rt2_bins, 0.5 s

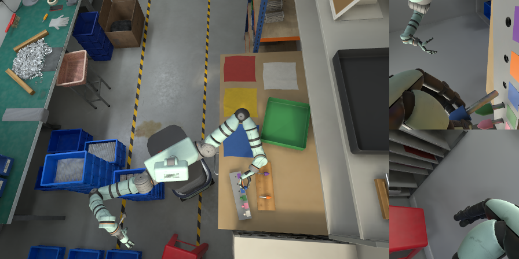R 378 -424 197, 0 0 -100, 100 0 0, 81, tips 13 -10 103, 18 89 104, 3 90 105. L 461 313 109, 75 -40 -53, 34 91 -22, 15, tips 13 -24 104, 19 -51 106, 3 -52 105. Base. Camera 565 115 1592, -38 7 -92, 47 87 -13

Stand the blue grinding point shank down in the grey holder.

0 128 128 128 128 128 128 0 128 128 128 128 128 128 128 128 128 124 106 121 143 81 87 254 128 128 128 128 128 128 128 128 128 128 128 128
